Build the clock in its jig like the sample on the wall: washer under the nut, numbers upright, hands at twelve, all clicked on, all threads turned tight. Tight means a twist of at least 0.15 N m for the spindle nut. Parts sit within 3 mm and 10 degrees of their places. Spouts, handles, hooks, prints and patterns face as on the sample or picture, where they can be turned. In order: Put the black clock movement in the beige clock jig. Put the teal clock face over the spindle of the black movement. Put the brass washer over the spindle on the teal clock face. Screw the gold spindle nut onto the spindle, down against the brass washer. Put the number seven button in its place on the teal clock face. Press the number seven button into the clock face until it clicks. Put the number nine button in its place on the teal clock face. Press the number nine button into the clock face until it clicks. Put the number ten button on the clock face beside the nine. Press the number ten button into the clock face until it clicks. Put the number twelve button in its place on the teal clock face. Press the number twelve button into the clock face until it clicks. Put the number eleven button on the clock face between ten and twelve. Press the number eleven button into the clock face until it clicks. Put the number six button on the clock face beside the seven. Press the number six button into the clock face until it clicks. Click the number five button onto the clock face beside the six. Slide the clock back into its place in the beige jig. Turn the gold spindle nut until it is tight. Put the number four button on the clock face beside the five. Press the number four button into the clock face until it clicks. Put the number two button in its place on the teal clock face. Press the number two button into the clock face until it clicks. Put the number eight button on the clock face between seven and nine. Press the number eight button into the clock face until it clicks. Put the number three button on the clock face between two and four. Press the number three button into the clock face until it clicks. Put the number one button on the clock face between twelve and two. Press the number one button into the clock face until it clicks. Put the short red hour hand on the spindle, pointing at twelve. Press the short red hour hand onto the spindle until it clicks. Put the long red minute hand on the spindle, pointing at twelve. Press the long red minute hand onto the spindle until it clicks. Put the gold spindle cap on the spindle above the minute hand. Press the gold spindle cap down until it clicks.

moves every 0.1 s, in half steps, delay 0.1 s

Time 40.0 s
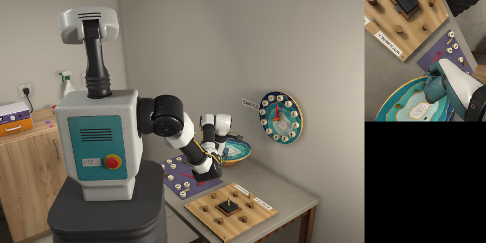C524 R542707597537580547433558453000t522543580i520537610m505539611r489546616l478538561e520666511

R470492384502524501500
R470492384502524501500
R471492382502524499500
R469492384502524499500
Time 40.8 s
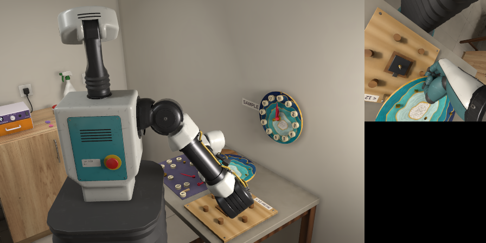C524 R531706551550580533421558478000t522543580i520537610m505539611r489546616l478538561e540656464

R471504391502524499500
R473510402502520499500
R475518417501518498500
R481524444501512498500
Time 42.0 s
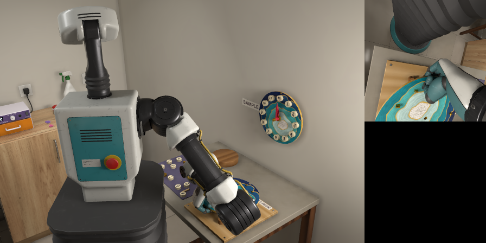C524 R525713523555580522419558494000t522543580i520537610m505539611r489546616l478538561e534649441

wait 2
R497496503
R496496505
R498498506
hold
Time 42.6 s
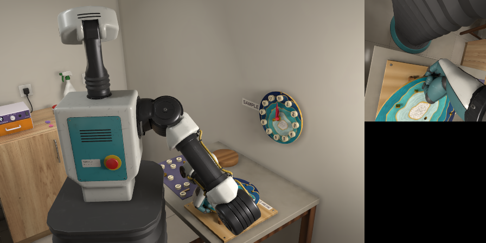C524 R525713523555580522419558494000t522543580i520537610m505539611r489546616l478538561e533649441

R497496503
hold
hold
R498502501
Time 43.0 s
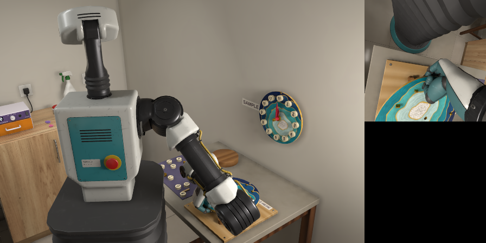C524 R525713523555580522419558494000t522543580i520537610m505539611r489546616l478538561e533650442

R498508501501498498500
R498518501
R497522503
R498524501
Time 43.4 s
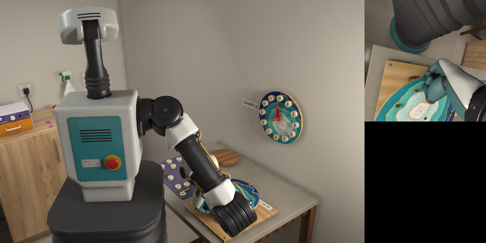C524 R525716523555580523419558493000t522543580i520537610m505539611r489546616l478538561e529653441

R495522503
R498518501
R498516501
R498514501
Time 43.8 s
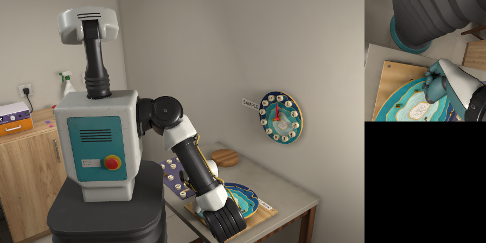C524 R525721523555580522419558493000t522543580i520537610m505539611r489546616l478538561e524656441

R497512503
R497506503
R498500501
hold
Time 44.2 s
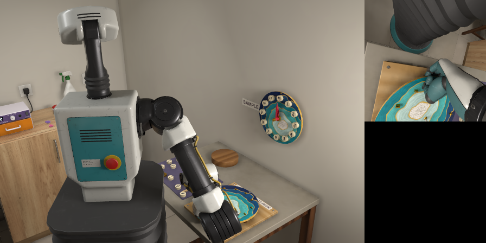C524 R525724523555580522419558493000t522543580i520537610m505539611r489546616l478538561e521657441

hold
hold
Ri500503504m500503505r500503503
Ri500505506m500507508r499505504
Ri500506506m500508509r499507505
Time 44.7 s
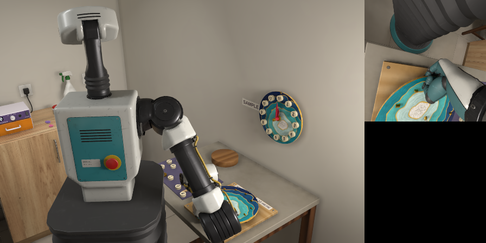C524 R525724523555580523419558493000t522544581i520539614m505541615r489550619l478538562e521657441

Ri501506506m500509508r499503502
Rr500499499
Ri501500500m500506503r501494496
hold
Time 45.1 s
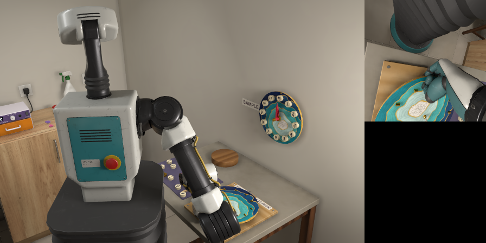C524 R525723523556580523419559494000t522544582i521544618m505543619r488551619l478538562e521657440

hold
hold
R488498492i499499499m500498495r500497499
R478496483m500497494r500496499
R468496474m500497493r500495499
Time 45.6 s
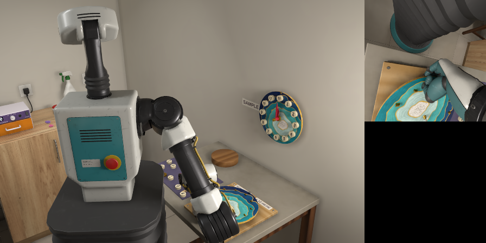C524 R523723522556580523419558494000t522544582i520542616m505542615r488548618l478538562e518658439

R465494472m500498497r500496499
R463490470m500498499r500499500
R466480473499500502500m500497501r500502500
R479464481493498510500m500497503r500504501
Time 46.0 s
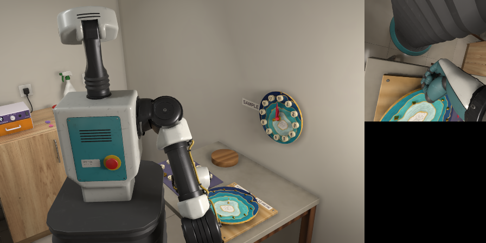C524 R517721516555580523419558494000t522545582i520542616m505540614r488546618l478539562e506658433

R490446493490498518500m500500502r501504500
R498446499490496518500i500500501m500503501r500503501
R499458502493498517500i500501501m500504500
R499472502494498513500m500504500
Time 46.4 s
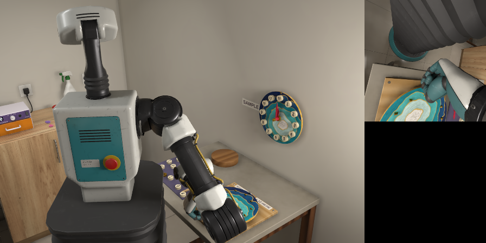C524 R516712514546587520413548489000t522545582i520542617m505542616r489550618l478539562e531647436

R498478501494498513500
R496486501495500509500
R495494503496500505500
R495498503
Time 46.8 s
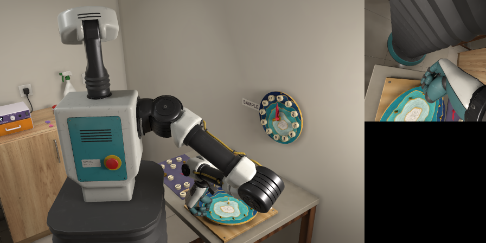C524 R515710514540590517410542487000t522545582i520543617m505544616r488550618l478539562e550632445

hold
hold
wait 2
Ri500500501
Rt500500505i501506504m500499499
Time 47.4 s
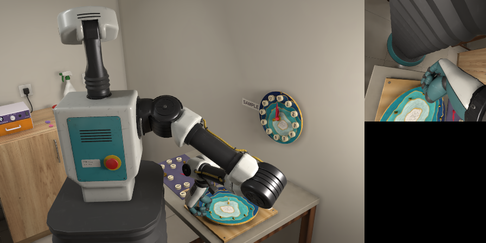C524 R515710514540590517410542487000t522545582i520543617m505544616r488550618l478539562e551631446

Rt498494524i500524510m500495490r500494494
Rt496472540i498545509m501494474r502486477l500500499
Rt494448535i496552502m501499465r502488460
Rt495452519i495540497m501504471r501496457l501500498
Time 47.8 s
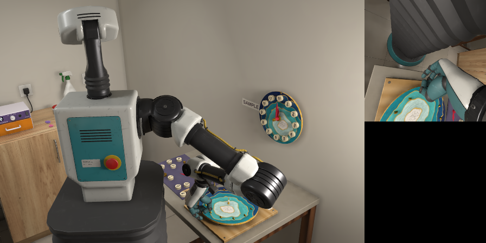C524 R515710514540590517410542487025t518521621i519585628m506538590r490537595l478539561e551631446

Rt497467502r500502473
Rt499487497
Rm500501498r500502496
hold
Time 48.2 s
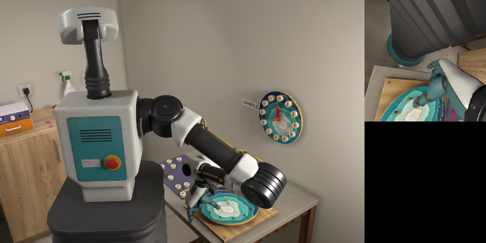C524 R515710514540590517410542487070t516489623i515605623m506543575r490539568l479539560e551631446

Rt500501501i500498501
R493494508493500504500t500515501i500483499
R490486514482498511500t500518497i500482497
R489482522474498517500t500514497i500486495
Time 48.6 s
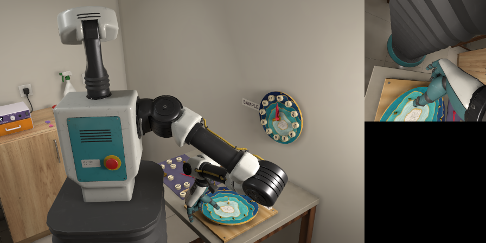C524 R514709515537592513409538485051t516501624i515590624m506544574r490540566l479539560e556628453

R492484525476500516500t500509491i501487484
R487492528489502507500t501511485i501488486
R481498528504504499500t501513486i501490489
R475502526512506495500t501512491i501491497
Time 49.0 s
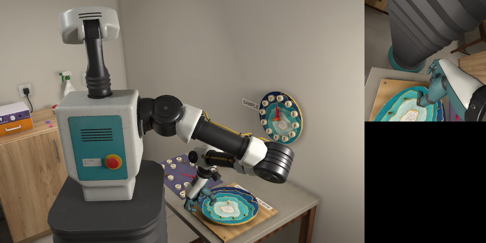C524 R513707520531595504406531483029t517515610i517576608m506544574r490540566l479539560e556632458

R480500525515504492500t500510497i500495500
R481502528512504493500t500504499i500495500
R481502534512506493500i500497500
R472504556507508498500
